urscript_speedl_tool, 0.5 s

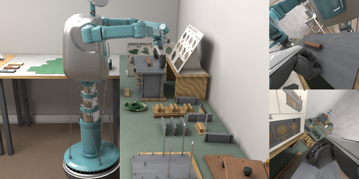R 193 562 1919, 0 100 0, 14 0 -99, 19, tips 14 30 124, 24 63 125, 7 64 124. L 181 561 2164, 1 100 0, 37 -1 93, 18, tips 17 -29 124, 24 -63 125, 5 -63 125. Base. Camera 788, 1 36 93, 100 -2 0

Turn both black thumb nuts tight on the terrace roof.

speedl(in_tool([-0.001, -0.001, -0.002, 0.00, 0.00, 0.37]), a=5) # right
rq_move(244) # right
set_thumb([0.002, 0.002, 0.000]) # right
set_index([0.000, 0.000, 0.000]) # right
set_middle([0.000, 0.000, 0.000]) # right
speedl(in_tool([0.001, 0.000, -0.001, 0.00, 0.00, 0.38]), a=5) # left
rq_move(246) # left
set_thumb([-0.002, 0.000, 0.001]) # left
set_index([0.000, 0.000, 0.000]) # left
set_middle([0.000, 0.000, 0.000]) # left
set_base([0.000, 0.000, 0.000])
